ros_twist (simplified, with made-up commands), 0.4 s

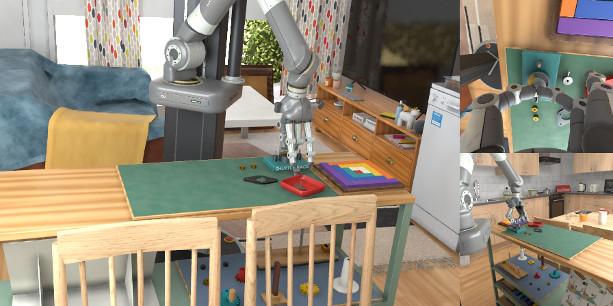R 290 478 916, -9 -6 -99, 80 59 -11, 1, tips 0 -14 157, 30 100 175, 0 10 160, -30 102 174. Base. Camera 1932 750 1494, -90 -26 -35, -29 95 6

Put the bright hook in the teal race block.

twist: {linear: {x: 0.001, y: 0.001, z: -0.006}, angular: {x: 0.00, y: 0.00, z: 0.00}}
gripper: {position: 0.000}
thumb: {thumb_x: 0.000, thumb_y: 0.000, thumb_z: 0.000}
index: {index_x: 0.000, index_y: 0.000, index_z: 0.000}
middle: {middle_x: 0.000, middle_y: 0.000, middle_z: 0.000}
ring: {ring_x: 0.000, ring_y: 0.000, ring_z: 0.000}
cmd_vel: {linear: {x: 0.000, y: 0.000}, angular: {z: 0.000}}
